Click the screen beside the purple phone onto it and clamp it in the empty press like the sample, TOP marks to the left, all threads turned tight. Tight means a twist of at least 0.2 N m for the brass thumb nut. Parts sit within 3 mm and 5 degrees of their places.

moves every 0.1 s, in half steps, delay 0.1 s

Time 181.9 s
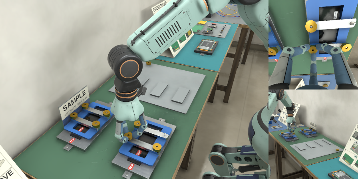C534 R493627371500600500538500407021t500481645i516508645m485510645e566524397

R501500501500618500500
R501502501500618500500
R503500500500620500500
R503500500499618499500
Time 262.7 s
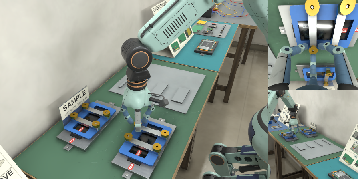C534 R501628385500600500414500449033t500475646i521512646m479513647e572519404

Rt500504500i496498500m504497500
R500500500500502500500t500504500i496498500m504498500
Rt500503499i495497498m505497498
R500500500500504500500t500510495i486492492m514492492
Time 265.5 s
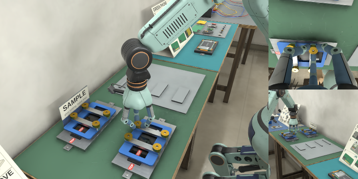C534 R501629385500600500581500559020t500482645i516509645m485509646e571519404

Rt500512494i483491491m516490491
R500496500t500504498i494497497m506497497
Rt500499500i501500500m499501500
Rt500497500i503501500m498502500
Rt500497500m498501500
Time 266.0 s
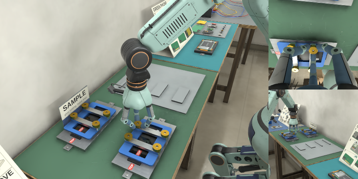C534 R501629385500600500581500559023t500481645i517510646m483510646e571519404

hold
R500500500500492500500i501501500m498501500
R500500500500454500500t500499500i502501500
R501500501500414500500t500498501i502502501m498501500
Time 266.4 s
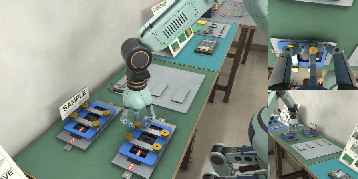C534 R501628385500600500579500561028t500478645i519511646m481511646e572519404

R501500501500394500500t500498501m498501500
R500498500499390499500t500498501i501501501
R500498500499390499500
R500498500500390500500i501500500
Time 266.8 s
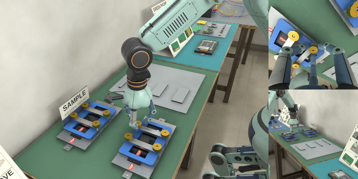C534 R501628385500600500519500598032t500476646i521512647m479512646e572519404

R500492500500388500500
R501484499500388500500
R501482499500390500500
R502482496499390499500
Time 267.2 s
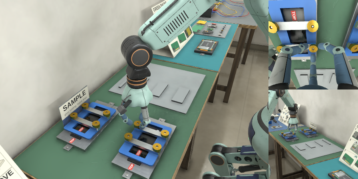C534 R501626385500600500440500580033t500475647i522512647m478512646e573518404

R506486486499390499500
R514490474500390500500
R519492467500388500500
R519494467500390500500
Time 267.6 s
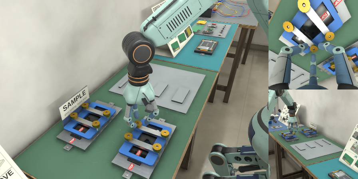C534 R502623382500600500401500510034t500475647i522512647m478512646e575516404

R520496463500390500500
R522498459499390499500
R523500454499388499500
R523500457500390500500
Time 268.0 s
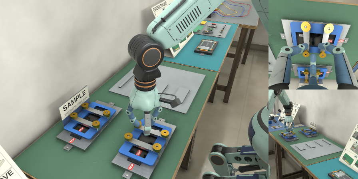C534 R508622373500600500433500426034t500475647i522512647m478512646e577514400

R520500463500392500500
R519500467499390499500
R517502468499390499500
R517502468500388500500
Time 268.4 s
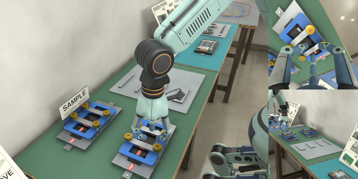C534 R512622365500600500510500400034t500475647i522512647m478512646e578514397

R512508478500390500500
R508514488500392500500
R505518493500388500500
R505516493499390499500
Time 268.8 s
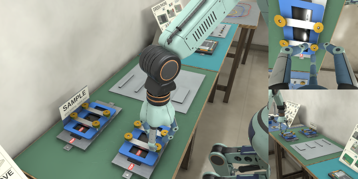C534 R514624361500600500573500432034t500475647i522512647m478512646e578514396

R503514494499392499500
R501512499500398500500
R500512500500434500500
R500510500
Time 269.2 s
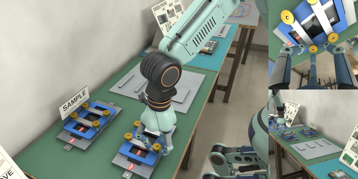C534 R515627360500600500600500506034t500475647i522512647m478512646e577515395

hold
R499502501500500500500
hold
R500500500
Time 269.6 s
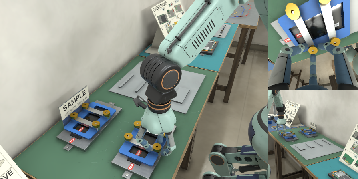C534 R515628360501600500599499516034t500475647i522512647m478512646e576516395

Rt500505500i496498500m503498500
hold
Rt500505500i496498500m504498500
Rt500501500i496498500m504498500
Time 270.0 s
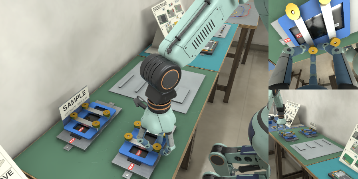C534 R515628360501600500599499516027t500479647i519511647m481511646e576515395

R500500500500502500500
Rt500506498i494496497m506497498
R500500500500504500500t500514493i485492491m514492492
R500500500500508500500t500519490i479488486m520488487
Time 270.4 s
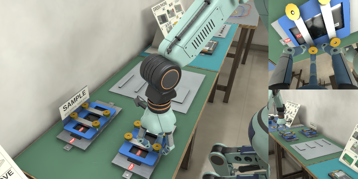C534 R515628360501600500599499515023t500480647i516509646m483510646e576515395

R500500500500518500500t500517492i481489489m518489489
R500498500500548500500t500517492i480489488m519489488
R500498500501576501500t500518491i479488487m520488487
R500498500501588501500
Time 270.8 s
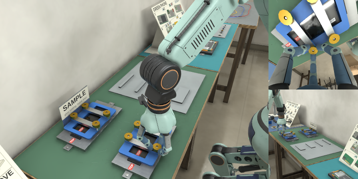C534 R515629360501600500599499488020t500482646i515509646m484509645e576516395

R500498500500588500500
R500498500500590500500
R500498500500590500500
R500498500500590500500
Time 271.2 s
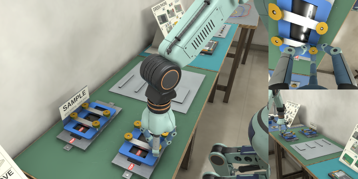C534 R515629360500600500571500429020t500482646i516509646m484509645e576515395

R500498500500590500500
R500498500501590501500
R500498500501590501500
R500498500500590500500
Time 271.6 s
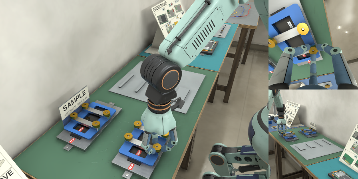C534 R515629360500600500502500400020t500482646i516509646m484509645e577515395

R500498500500590500500t500517492m519487488
R500498500500590500500
R500498500500590500500
R501498501500590500500
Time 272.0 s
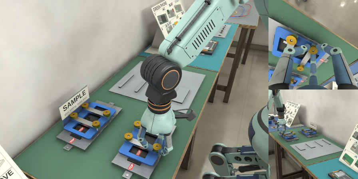C534 R515629360500600500446500416020t500482646i516509646m484509645e577515395

R501498501500592500500i480489488m518488488
R500498500500590500500
R500498500500590500500
R500498500501590501500t500516492i480490488m517486489
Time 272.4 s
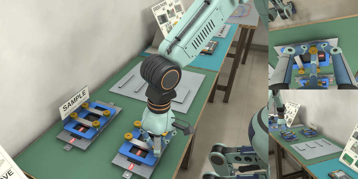C534 R515629360500600500403500476021t500482646i517507646m485511645e576515395

R500498500501590501500
R501498501500590500500i478495489m514483489
R501498501500586500500i477497489m513481489
R500498500500554500500
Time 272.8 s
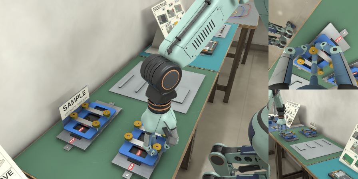C534 R515629360500600500406500534021t500482646i518504645m487513645e577515395

Ri476498488m512481489
Ri476499489m512480489
hold
Ri475499488
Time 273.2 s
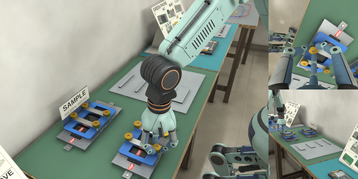C534 R515629360500600500412500548020t500482646i517505646m486511645e576515395

hold
R500498500500518500500
R501498501500546500500
R501498501500548500500
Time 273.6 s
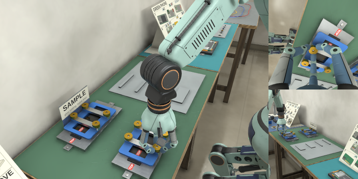C534 R515629360500600500420500560020t500482646i516507646m485510645e577515395

R500498500500526500500i476497488m514481488
hold
hold
hold
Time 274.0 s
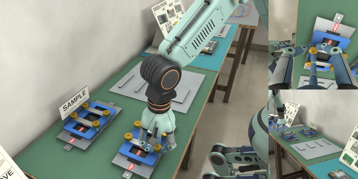C534 R515629360500600500427500569020t500482646i516508646m484510645e576515395

hold
Rt501516492i475498488m514480488
R501496501
hold
hold
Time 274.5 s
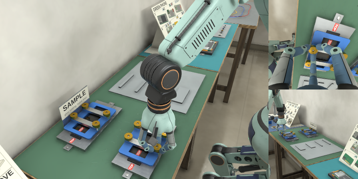C534 R515628360500600500427500568020t500482646i516509646m484509645e577515395

R500498500500532500500
R500498500501556501500
R501498501501542501500
R501498501500518500500
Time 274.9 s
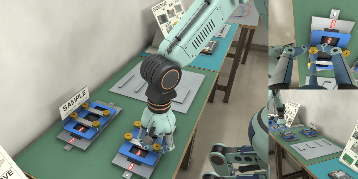C534 R515628360500600500442500581021t500482646i516509646m484509645e577515395

hold
Ri476496488m516491491
R499498501500506500500t501514493m517495492
R499498501500530500500t501514493i477497489m517496492
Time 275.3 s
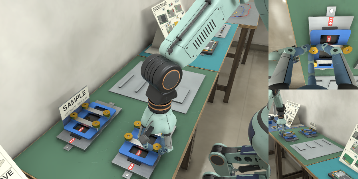C534 R515628359500600500448500585021t500483646i516509646m482501644e577515395

R500498503500552500500t501514493
R500498503500540500500t501513493i478497489
R500498503500516500500t501513494i478495489m517492491
Ri480491489
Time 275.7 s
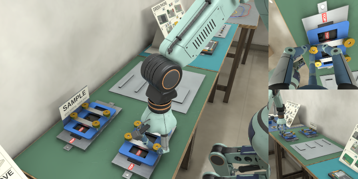C534 R515628359500600500471500596021t500483646i514513646m483506645e577515395

Rt501514493i480490488m517492490
R500500503500506500500
R499500501500530500500
R499498501500550500500i480490489m517493491
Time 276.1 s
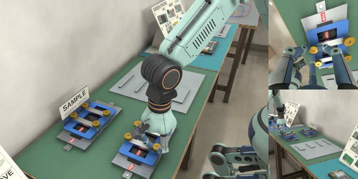C534 R515628360500600500477500597020t500482646i515511646m483507645e577515395

R499498501500538500500
Ri478492488m518491490
hold
hold
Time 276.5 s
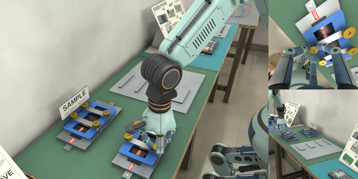C534 R515628359500600500498500600021t500482646i517509646m484509645e577515395

Rt500507497i488497495m509495496
R499498501500496500500t500501500i499500500m500499500
R499496501500470500500t500498500i502501500m498501500
R499494501500442500500t500496500i503502500m497502500
R499482501500428500500m497502499
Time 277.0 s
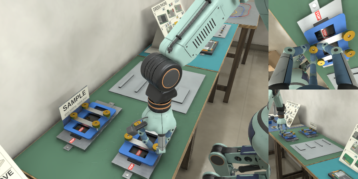C534 R515628360500600500482500598025t500480647i519510647m482510646e577515395

R497470506500426500500m498501500
R486474529500426500500t500498500i502501500
R472484555500426500500t500498500i501501500m499501501
R460492574500424500500t500498500i501501500m499501501
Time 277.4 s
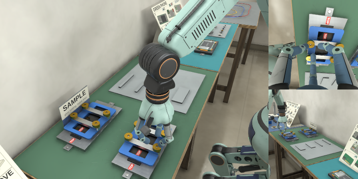C534 R513623364500600500433500574031t500477646i521511647m480511646e579513397

R455498581500426500500i500501500m499501501
R458500576501426499500
R464502565501424499500
R475516544500426500500
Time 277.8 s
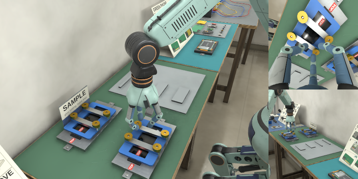C534 R503622380500600500404500527033t500475646i522512647m479512647e576515403

R486528523500430500500
R494528508501456501500
R497522503
R501512501500498500500
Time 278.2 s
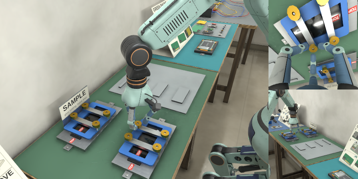C534 R501627385500600500401500486033t500475646i521512647m479512647e572518404

hold
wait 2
Rt500505500i495498500m504497500
R500502500500502500500
Rt500505500i495497500m505497500
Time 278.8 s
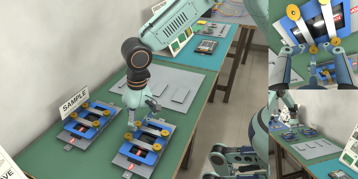C534 R501628385500600500401500486029t500478647i519511647m480511647e572519404

R500500500t500502499i496498498m504498498
R500500500500502500500t500508496i489493494m511494494
R500500500500504500500t500512494i484490491m516491491
R500498500500508500500i484491491
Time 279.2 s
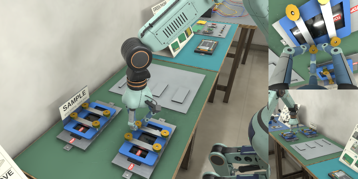C534 R501628385500600500401500487022t500481646i517510646m483509646e572519404

R500498500500516500500t500513494i482490490m517490491
R500498500500538500500i481490489m517490490
R500498500500558500500
R500498500500566500500t500515493i478490488m518487489
